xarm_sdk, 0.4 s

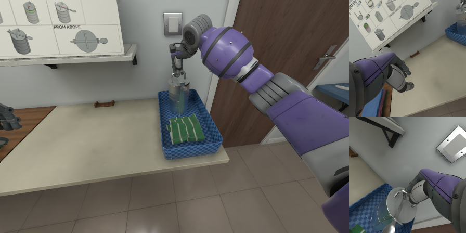R 706 -216 1015, 15 -3 -99, 99 8 14, 0, tips 16 42 124, 21 49 125, 7 45 123, -13 45 121. L 468 274 1041, 14 -1 -99, -99 9 -14, 24, tips 15 -27 125, 21 -66 125, 4 -66 125, -12 -67 121. Base. Head -19 42. Camera 187 -27 1240, 70 -24 -67, -32 -95 0
right.set_servo_cartesian([706.3, -215.7, 1015.2, 171.8, 2.6, 94.3])
right.set_gripper_position(0)
right.move_thumb(15.7, 42.1, 123.5)
right.move_index(21.2, 49.2, 125.2)
right.move_middle(6.7, 44.6, 122.6)
right.move_ring(-12.6, 45.4, 120.8)
left.set_servo_cartesian([468.3, 273.6, 1040.8, -171.9, -0.1, -95.0])
left.set_gripper_position(209)
left.move_thumb(15.1, -27.5, 124.5)
left.move_index(20.7, -66.0, 125.2)
left.move_middle(4.2, -66.2, 125.4)
left.move_ring(-12.5, -67.0, 121.2)
base.move(0.0, 0.0, 0.0)
head.move(-18.9, 42.1)

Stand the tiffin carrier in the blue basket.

right.set_servo_cartesian([705.0, -216.2, 1009.6, 172.0, 2.8, 94.3])
right.move_thumb(15.4, 41.1, 123.4)
right.move_index(21.4, 50.2, 125.2)
right.move_middle(6.8, 46.0, 122.5)
right.move_ring(-12.7, 46.6, 120.9)
left.set_servo_cartesian([468.5, 273.3, 1040.8, -171.9, -0.1, -95.0])
left.set_gripper_position(210)
left.move_thumb(15.2, -27.4, 124.5)
left.move_middle(4.4, -66.2, 125.2)
left.move_ring(-12.5, -67.1, 121.2)
base.move(0.1, -0.2, 0.0)
